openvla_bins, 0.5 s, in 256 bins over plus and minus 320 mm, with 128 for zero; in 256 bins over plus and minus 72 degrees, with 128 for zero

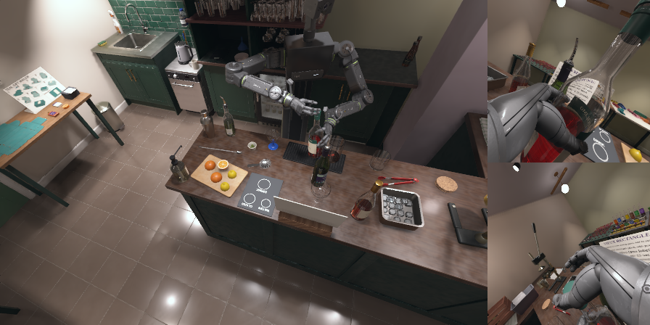R 339 -259 1060, 100 8 6, -1 75 -66, 50, tips 12 8 104, 20 70 105, 5 71 105, -8 34 56, -18 33 50. L 376 -120 1204, -85 51 15, -29 -67 69, 71, tips 11 4 104, 17 -85 106, 2 -75 106, -12 -76 103, -23 -79 90. Base. Camera 1141, -10 -61 -79

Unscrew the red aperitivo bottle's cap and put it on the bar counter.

137 125 132 111 117 156 158 128 128 128 128 128 128 128 128 128 128 128 128 128 128 128 154 136 116 106 149 117 177 128 128 128 128 128 128 128 128 128 128 128 128 128 128 128 128 128 128
